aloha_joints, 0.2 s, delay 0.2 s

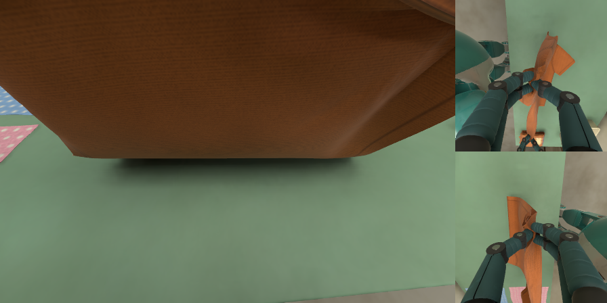R joints 100 74 -74 133 -74 86 75, 318 -181 236, 0 0 -100, -100 -8 0, 0, tips 0 -5 146, 12 8 146, -12 9 147. L joints 122 67 -82 131 -59 82 91, 283 119 302, 0 0 -100, 100 7 0, 0, tips 0 8 145, 12 -3 147, -12 -3 146. Torso joints 483. Base. Head 0 49. Camera 186 0 236, 66 0 -75, 0 -100 0
[2.129, 1.170, -1.432, 2.291, -1.036, 1.428, 1.593, 0.00, 0.000, 0.008, 0.145, 0.012, -0.003, 0.147, -0.012, -0.003, 0.146, 1.737, 1.300, -1.283, 2.318, -1.288, 1.498, 1.309, 0.00, 0.000, -0.005, 0.146, 0.012, 0.008, 0.146, -0.012, 0.009, 0.147, 0.483, 0.000, 0.000, 0.000, 0.001, 0.851]

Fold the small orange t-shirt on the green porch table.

[2.195, 1.185, -1.370, 2.216, -0.926, 1.524, 1.557, 0.00, 0.000, -0.016, 0.130, 0.012, 0.017, 0.136, -0.012, 0.015, 0.136, 1.812, 1.322, -1.220, 2.298, -1.167, 1.569, 1.312, 0.00, 0.000, 0.022, 0.129, 0.012, -0.012, 0.137, -0.012, -0.012, 0.137, 0.483, 0.000, 0.000, 0.000, 0.000, 0.851]
